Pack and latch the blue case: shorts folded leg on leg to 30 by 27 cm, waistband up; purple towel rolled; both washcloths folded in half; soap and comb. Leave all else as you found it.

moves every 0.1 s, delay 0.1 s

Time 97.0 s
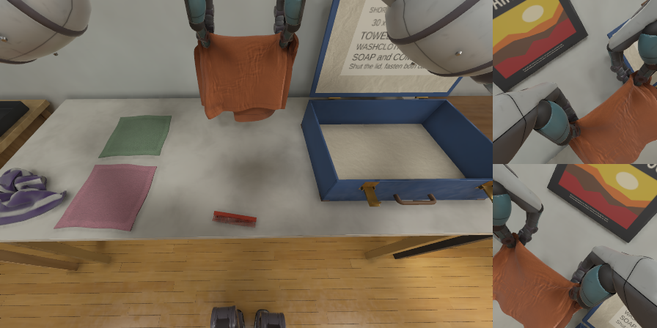C554 R524544376495595530484469594001t522552651i529573655m507572654e632549306 L476545377505595530483531406001t520451652i525431654m505430653e363537304 E500554

B500460500
B500459500
B500459500
B501458501
B501457501
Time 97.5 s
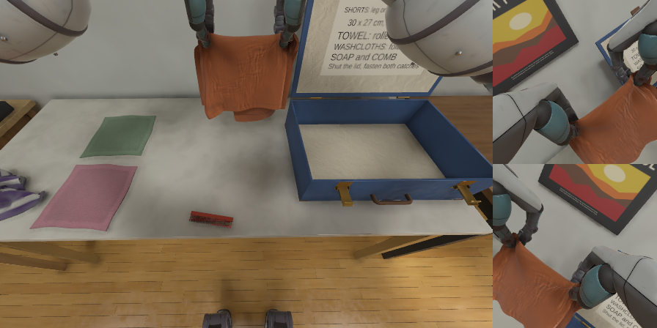C554 R524544376495595530484469594001t522552651i529573655m507572654e632549306 L476545377505595530483531406001t520451652i525431654m505430653e363537304 E500554

B500457500
B500457500
B500457500
B500456500
B500456500
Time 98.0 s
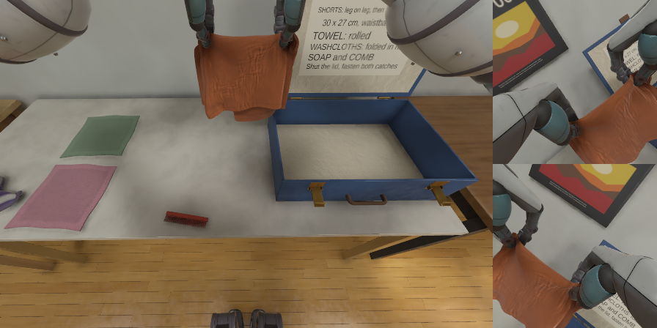C554 R524544376495595530484469594001t522552651i529573655m507572654e634549306 L476545377505595530483531406001t520451652i525431654m505430653e365537304 E500554

B500457500
B500458501
B500459500
B500459500
B500460500
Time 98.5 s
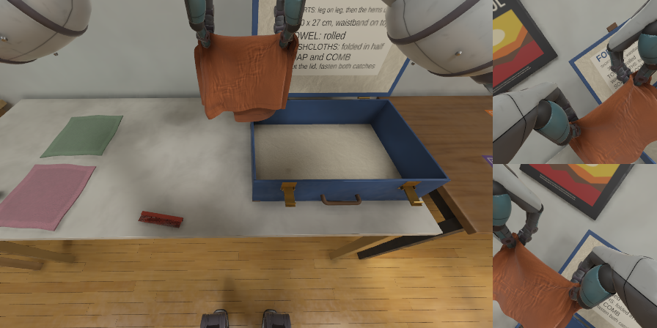C554 R524544376495595530484469594001t522552651i529573655m507572654e632549306 L476545377505595530483531406001t520451652i525431654m505430653e363537304 E500554

B500462501
B500463500
B500464500
B500466500
B500468500
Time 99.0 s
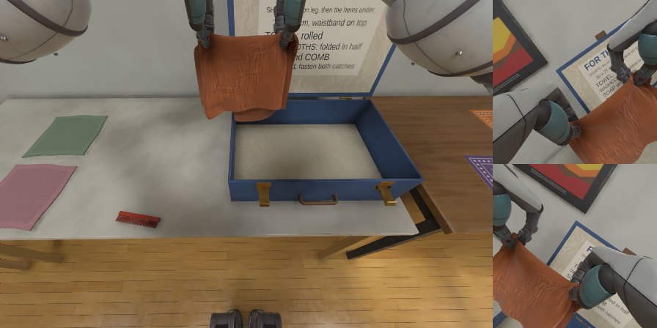C554 R524544376495595530484469594001t522552651i529573655m507572654e632549306 L476545377505595530483531406001t520451652i525431654m505430653e363537304 E500554

B500469500
B500471500
B500473501
B500475500
B500477500
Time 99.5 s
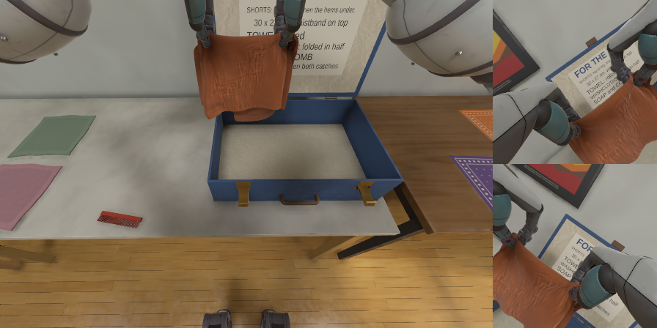C554 R523544376495595530484469594001t522552651i529573655m507572654e632549306 L476545377505595530483531406001t520451652i525431654m505430653e362537304 E500554

B500480500
B500483500
B500485500
Lm501511495 B500487500
B500489500
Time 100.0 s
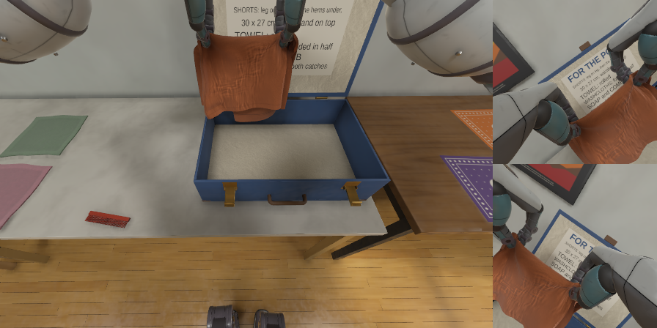C554 R524544376495595530484469594001t522552651i529573655m507572654e632549306 L476545377505595530483531406001t520451652i525431654m505430653e362537304 E500554

B500492500
B500495500
hold
R499500500
hold
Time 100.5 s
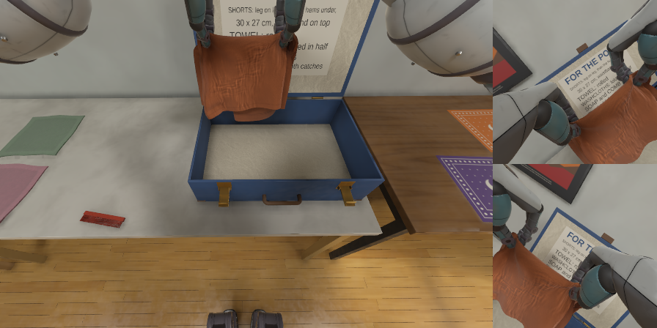C554 R523544376495595530484469594001t522552651i529573655m507572654e632549306 L476545377505595530483531406001t520451652i525431654m505430653e362537304 E500554

hold
hold
R501500500 L501500500
hold
hold
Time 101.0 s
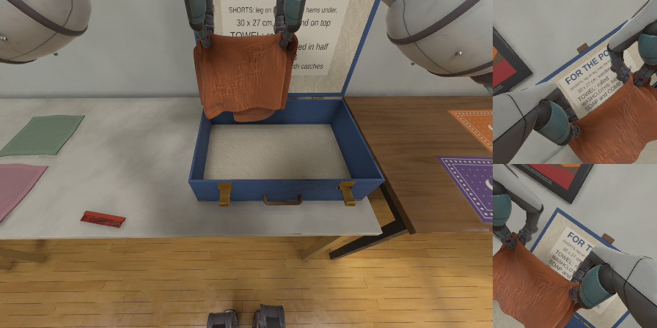C554 R523544376495595530484469594001t522552651i529573655m507572654e632549306 L476545377505595530483531406001t520451652i525431654m505430653e363537304 E500554

hold
hold
hold
hold
hold
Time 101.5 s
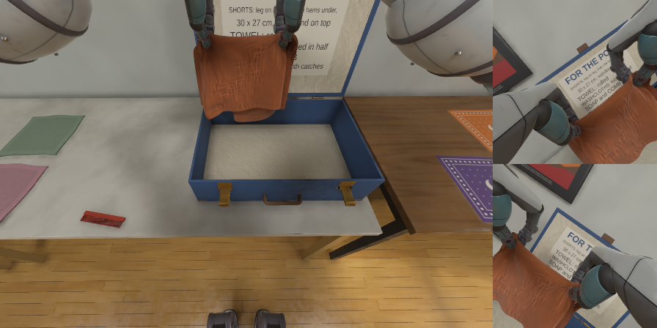C554 R523544376495595530484469594001t522552651i529573655m507572654e632549307 L476545377505595530483531406001t520451652i525431654m505430653e363537304 E500554

hold
R501501504 L500501504
R501503508 L500503508
R502506513501500500500 L501505513
R502508518 L501507518501500500500
R503510521 L501509521
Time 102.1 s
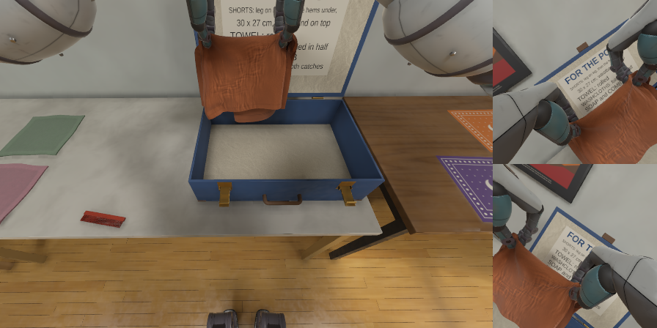C554 R524545379495595530484469594001t522552651i529573655m507572654e632550307 L476547379505595530483531406001t520451652i525431654m505430653e364538305 E500554

R503512522501500500500 L501511522502500500500
R503513522502500500500 L501512522
R503514521 L502513521e504507504
R503514520 L501513520502500499500e504506503
R503515519502501500500 L500514519e503507502
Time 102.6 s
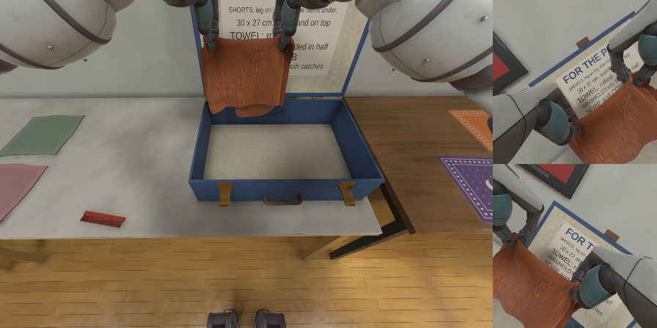C554 R525551390495595532484468593001t522552651i529573655m507572654e630554307 L477552390505595532483532407001t520451652i525431654m505430653e366541307 E500554

R502515518 L500515519e503509502
R501515518502500501500 L499515518502500500500e503509502
R502517518 L499517518e503510502
R501519518501500500500 L499519518e503510502
R501519518502500500500 L500519518501500500500
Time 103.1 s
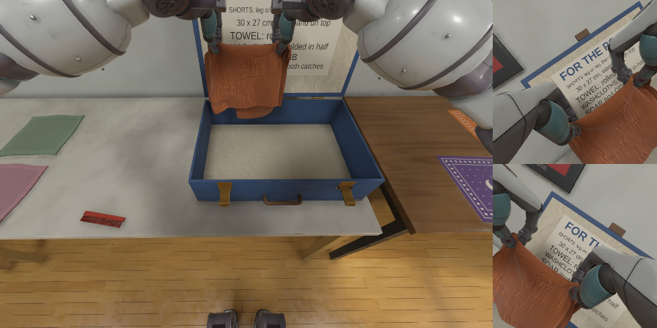C554 R525558399494594534484466593001t523552651i529573655m507572654e629558307 L478559399506594534483534408001t520451652i525431654m505430653e368545308 E500554

R501521517e498508499 L499520518502500500500
R501523516e498509499 L499521517
R501521515502501500500e498509499 L499521515502500499500
R501523513 L499523512
R501524510502500500500 L499523510
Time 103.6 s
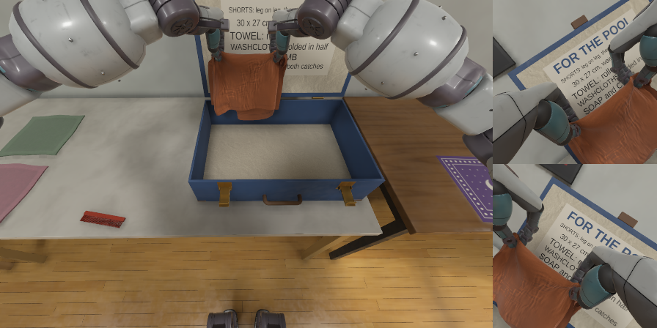C554 R525568407494593535484464592001t522552651i529573655m507572654e628563307 L478569408506593535483536408001t520451652i525431654m505430653e370550309 E500554

R501523506 L499523506501500500500
R502523502 L499523503
R502524497 L500523498
R501524494 L499524495e497510495
R501524491 L499523491e495509494
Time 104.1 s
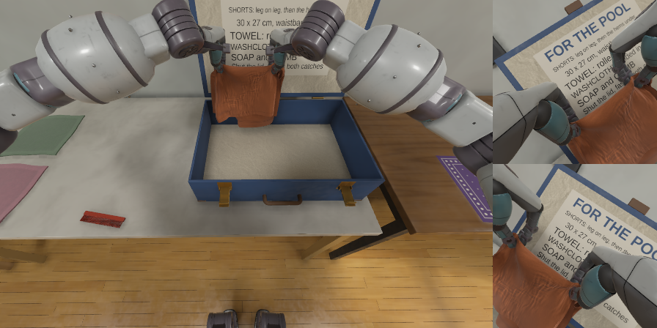C555 R525579410494593537484463591001t522552651i529573655m507572654e628569305 L478580410507593536483537409001t520451652i525431654m505430653e371557308 E500554

R501521490e506507492 L499522490e495509494
R501521487499500500500 L499521487e495509493
R501519485 L499518485499500500500
R501518482498500500500 L499518483498500501500
R501518481 L499518481
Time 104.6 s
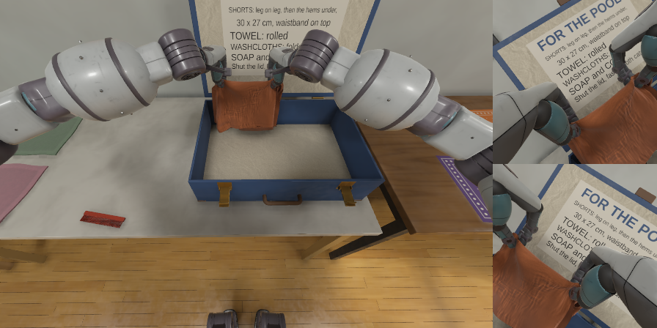C554 R525590404494593536484463592001t522552651i529573655m507572654e630573301 L478591405507593536483537409001t520451652i525431654m505430653e368561305 E500554

R501517481498500499500 L499517481
R501518481498500499500 L499517481498500500500
R500517481 L499517482
R501516482498501500500 L499517482498500500500
R501517481e506504492 L499517481498500501500e495504494
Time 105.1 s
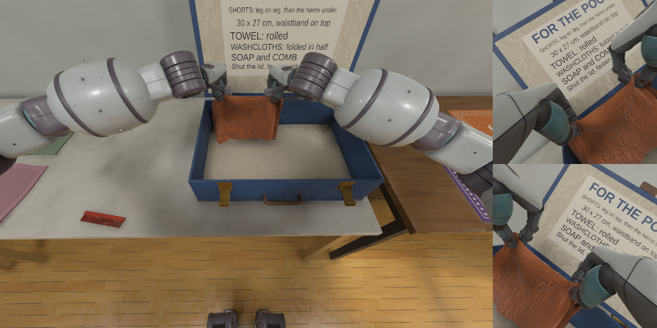C554 R525598395494594534484466593001t522552651i529573655m507572654e633577297 L478599395507594534483534408001t520451652i525431654m505430653e366566302 E500554

R501516481498500499500 L499515481e495502494
R501515482 L499515482498500501500
R501513484 L499513484
R501511487498500500500 L499511488
R501508491 L499508491
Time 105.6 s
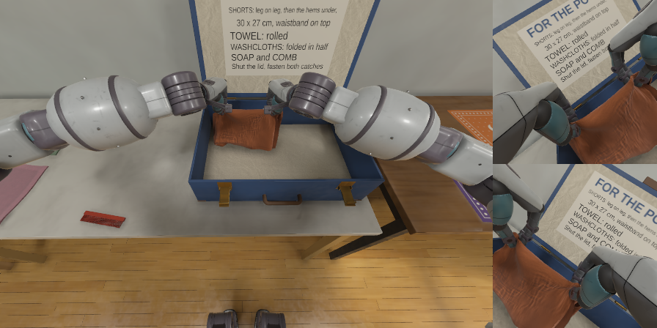C554 R525606386495595532484468593001t522552651i529573655m507572654e635580293 L478607386506595531482532407001t520451652i525431654m505430653e363568299 E500554

R501504495 L499504495
R501503498
hold
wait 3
L499501500
R501502497 L499502497499499500500
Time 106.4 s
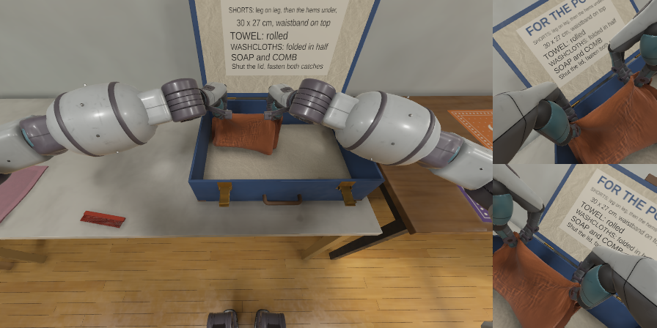C554 R525608383494595530484469594001t522552651i529573655m507572654e636581292 L477609384506595531482531407001t520451652i525431654m505430653e363569297 E500554

R501504494 L499504494
R501506489499500499500 L500506489498500500500
R501507486498500499500 L499507486
R501508483497500499500 L499508483498500501500
R501509482 L499510482498500501500e496500496
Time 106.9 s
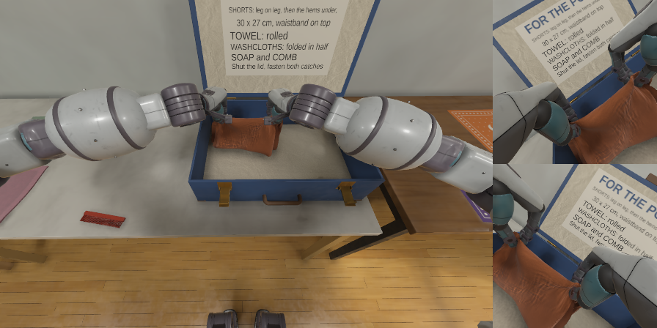C554 R525610379495596529484471594001t522552651i529573655m507572654e637581290 L477611379506596529483529406001t520451652i525431654m505430653e362570296 E500554

R501510481497500499500 L499511482497500501500
R501511481e504501495 L499511481497500501500
R501511481497501499500e504500495 L499510482497500501500
R501511481497501500500 L499511481497500501500
R501511482497500500500 L499511482
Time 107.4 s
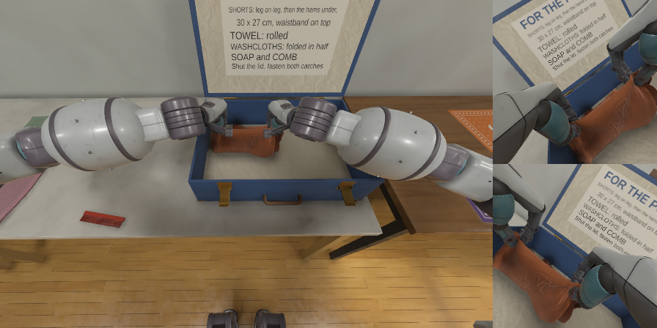C554 R525615369496597525484475595001t522552651i529573655m507572654e639583288 L477616370505597525482525405001t520451652i525431654m505430653e360571294 E500554

R501512482497500499500 L499513481497500500500
R501512482497500499500 L499512482497500501500
R500512482497500499500 L499512483497500501500
R500513482496500499500 L499512482497500501500
R501512481496500499500 L499512482496500501500e498501497
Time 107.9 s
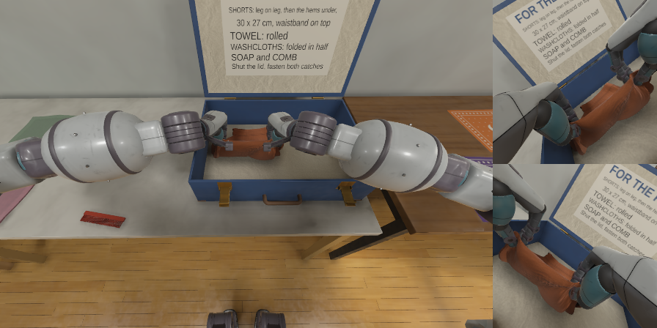C554 R525620360496598521484479596001t522552651i529573655m507572654e640585284 L477622361504598521482521404001t520451652i525431654m505430653e359574292 E500554

R501512480496500499500 L499512481495500501500
R501512480495500499500e503500497 L499512481495500501500
R501513482495500499500e502500497 L499513481495500501500
R501513483495500499500e501501497 L499513482496500501500
R501514483495500499500 L499514484496500501500
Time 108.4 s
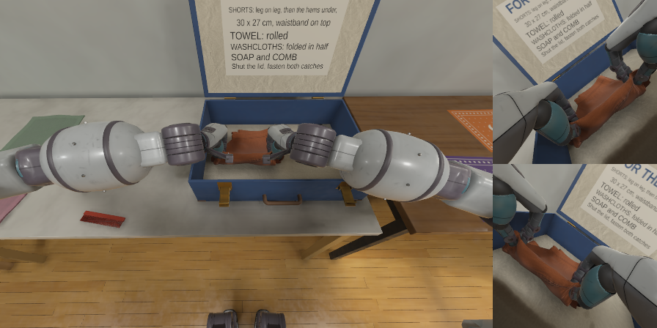C554 R525626351497599514483486598001t522552651i529573655m507572654e641586282 L477627351503599513482514403001t520451652i525431654m505430653e358575290 E500554

R501515484496500499500 L499515485495500501500
R501516487496500499500 L499515488495500501500
R501517490496500499500 L499516490496500501500
R501517493496500499500 L499518492497500501500
R501517494497500499500 L499517494497500501500e502504500
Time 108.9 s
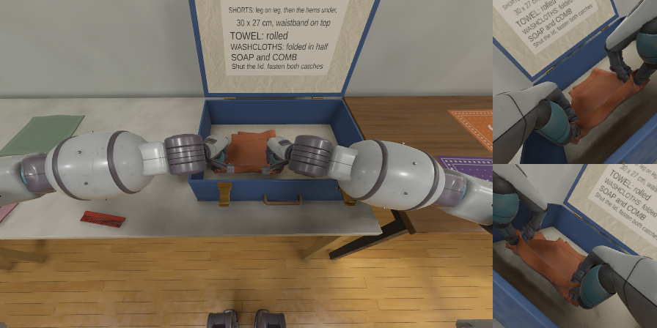C554 R525634344498600507483493598001t522552651i529573655m507572654e641588280 L477635345502600507482507402001t520451652i525431654m505430653e358578288 E500554

R501515496497500499500 L499514497497500501500e502502501
R501511497 L499511498e501501500
R501506499
hold
L499501500
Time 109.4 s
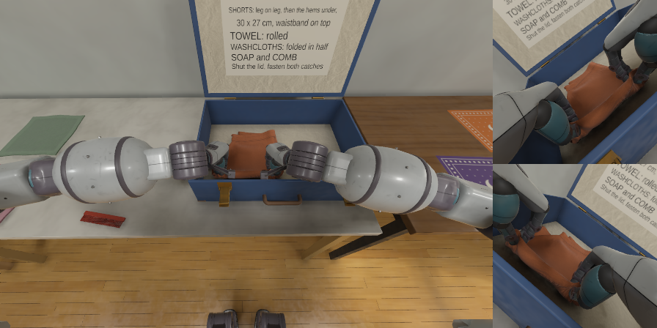C554 R525639343499600504483496598001t522552651i529573655m507572654e640591279 L477640343501600504481504402001t520451652i525431654m505430653e359580288 E500554

hold
hold
R501501501499500499500t503525489i500479492m500491496 L499501501499499501500t505468486i504523490m501510496
R501501501498500499500t502521491i500481493m500492497 L499501501498499501500t503482493i503514494m501506498
R501501501497500499500t501515495i500485495m500494498 L499501502497500500500t500500499i501500499m500499500
R500501501497500500500t499502499i499494498m500498499 L500500501497501500500t499503500i495497500m500500501
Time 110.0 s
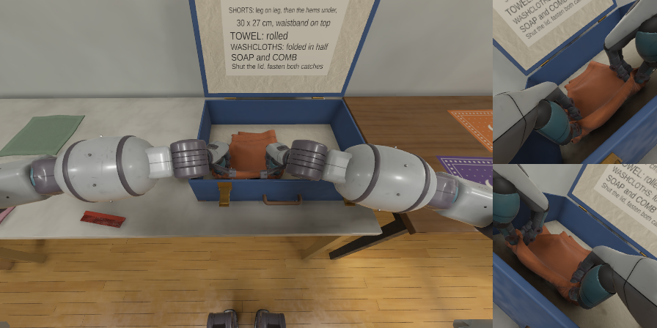C554 R525639343500600502483498599001t523551652i530573655m506572654e640591280 L477640343500600502482502402001t522452653i533432654m506429654e360580289 E500554

R500501501497500500500t499491501i500502499m500503500 L500500502497500501500t500507500i498494500m500496500
R500501501497500500500t498493501i500499500m499501500 Lt500505501i499496500m500498500
R500501501t499490501i500503500m499504500 L500500502498500500500t499507500i499493500m500495499
R500500502498500499500t499493501 L500501501497500500500t500503500i500497500m500498500
R499500501497500499500t500491500i500506500m500505500 Lt500504500i500496500m500495500
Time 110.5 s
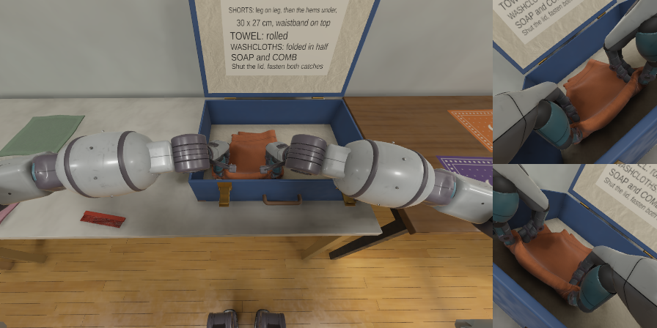C554 R525640343500600498483502599013t521541653i530574655m505575654e639590281 L477640344500600498482498402016t521460653i529424654m506424654e360579290 E500554

R499500501t500499500i500502500m500501500 L501501501498500501500t500501500i501499500m500498500
R500501502498500500500t500498499i500504500m500503500 L500500501497500501500t500504500i501496500m500495500
R501500502498500500500t500497500i500505500m500505500 L501500501t500505500i500495500m500495500
R501500501498500500500 L500500501
hold
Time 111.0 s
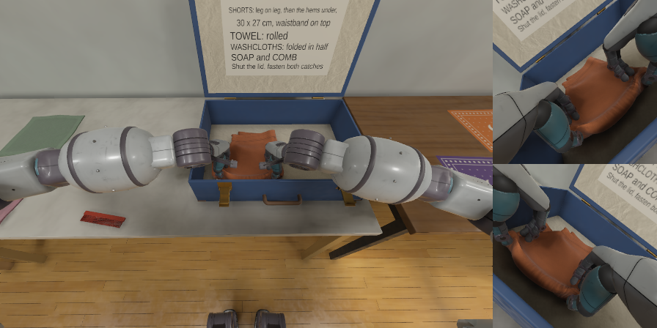C554 R525640344501600494483506598026t521534653i530581655m505581654e638590283 L477641344499600494482494402027t521466653i530418654m506418654e361578291 E500554

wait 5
L500500499
hold
hold
hold
R500500499499500499500 L500500499498500500500
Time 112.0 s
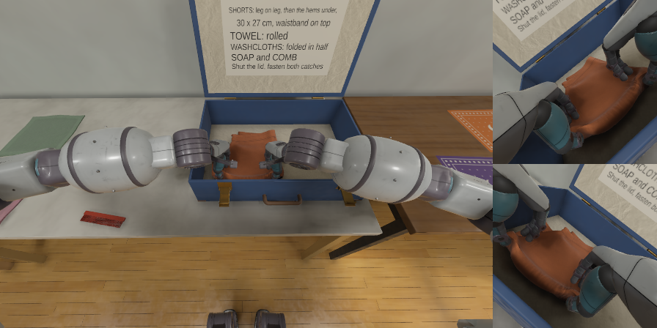C554 R525640344501600493483507598029t521533653i530583655m505583654e638590283 L477641344499600494482494402030t521467653i529417654m506417654e361579291 E500554

R499500499497500499500 L500500498497500500500
R499499498496500499500e498496506 L500499498496500501500
R500499497495500499500i500501500m500501500e498495506 L500499497495500501500
R500499495494500499500 L500498496493500501500
R500499495492500499500 L500499495492500501500
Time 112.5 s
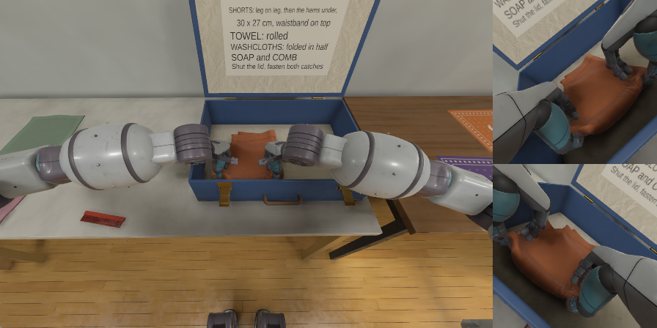C554 R525640342502599487483513598030t521533653i530583655m505583654e638589285 L477640342498599487482487402030t521467653i529417654m506417654e362578292 E500554

R499498495492500499500 L500499495492500501500
R499498495492500499500 L500499494493500502500
R499499493493500499500 L501498494493500502500
R500498493493500498500 L501498493493501501500
R500498492492500498500 L500498492492500501500
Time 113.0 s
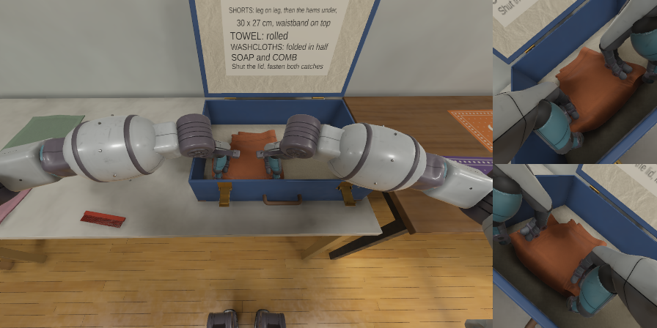C554 R525639339504597475484526595031t521533653i530584655m505584654e636588288 L477640339495597474483474405030t521467653i529417654m506417654e364577295 E500554

R500498492492500499500 L500498491492500501500e503495506
R500498494493500499500 L500497493493500501500
R500495496495500499500 L500495496495500501500
R499488499497500499500 L500488499497500501500
R499481500t500499500e500490507 L500481500t500501500i500499500m500499500
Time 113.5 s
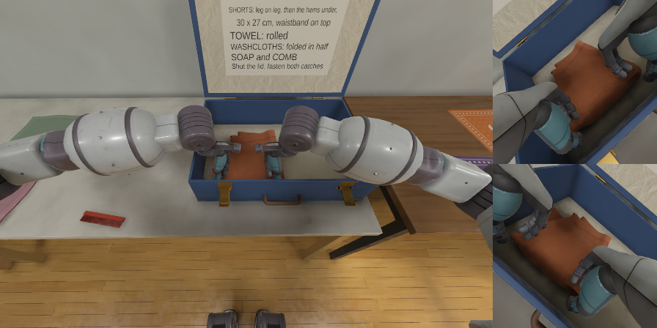C554 R525637335506593464484537592031t521533653i530584655m505584654e634587290 L477638335494593464483463408030t521467653i529417654m506417654e365575297 E500554

R500477501500500500500 L500477501
R501475501502500500500i500501500m500501500 L500477500502500500500
R500477501504500501500 L500477501504500499500
R500477502505500501500 L500477502505500499500t500501500i500499500m500499500
R500479502506500501500 L500478502506500499500
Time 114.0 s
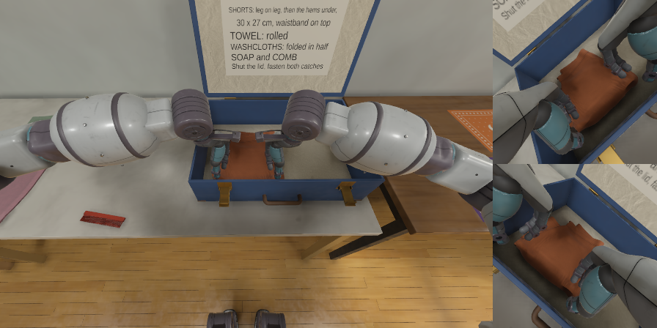C554 R525625336505594467484533593032t521532653i530584655m505584654e634583293 L477626336494594467483466407032t521468653i530416654m506416654e364571298 E500554

R500479503506500501500t501499500i500501500m501501500 L500479503506500499500t500501500e496489500
R500479504506500501500 L500479504506500499500t500501500e496488500
R501479505506500501500t500498500m500501500 L500479505506500499500t500501500i500499500m500499500
R501479506506500501500t500499500 L500480505506500499500
R500479506506500501500t500499500i500501500m500501500 L500480506506500499500t500501500
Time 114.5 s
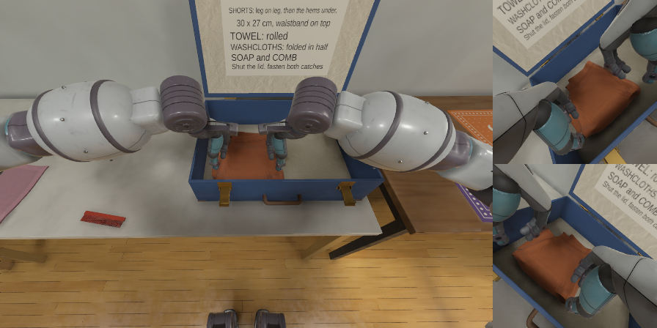C554 R525615338504597477484523596034t521531653i530585655m506585654e636579293 L477616338496597477482477404034t521469653i530415654m506414654e362566298 E500554

R500479507506500501500 L500479507507500499500
R500481508506500501500t500499500m500501500 L500479508506500499500t500502500i500499500m500499500
R500482508506500501500e503490502 L499481508506500499500
R500483508506500501500 L500484507505500499500
R500486506504500501500 L500487506504500499500
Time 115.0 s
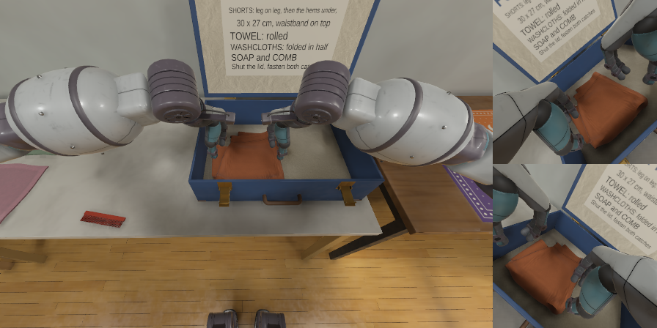C554 R525605342502599488483512598036t521530653i530586655m506587654e637575294 L477606342497599488482488402037t521471653i530413654m506413654e361563298 E500554

R500491504503500501500 L500490504503500499500
R500495503
L500499501
hold
hold
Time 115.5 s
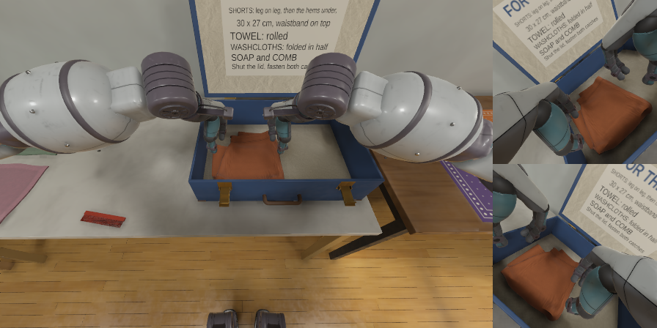C554 R525602344501600492483509598036t521530653i530586655m506587654e637573294 L477603344499600492482491402037t521471653i530413654m506413654e361561298 E500554

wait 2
B500501500
B500503500
B500504500
B499505500
B499506500
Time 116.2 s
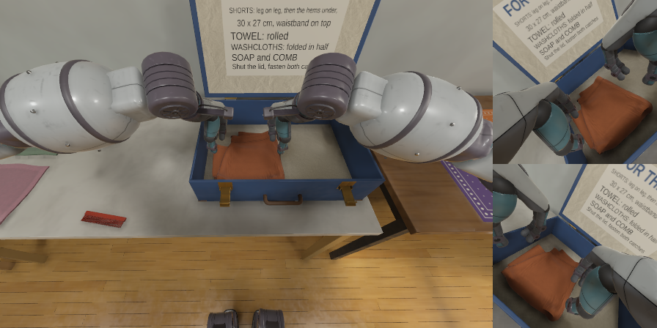C554 R525602344501600491483509598036t521530653i530586655m506587654e637573294 L477603344498600491482491402037t521471653i530413654m506413654e361561298 E500554

B499508500
B499509500
R500500500 B499510500
B499512500
B499513500
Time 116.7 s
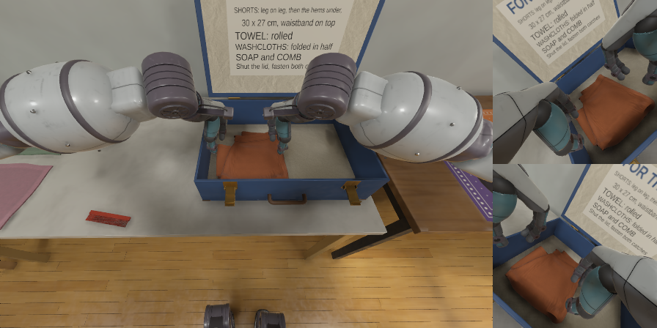C554 R525602344501600491483509598036t521530653i530586655m506587654e637573294 L477603344499600491482491402037t521471653i530413654m506413654e360561298 E500554

B498514500
B498515500
B498517500
B498518500
B498519500
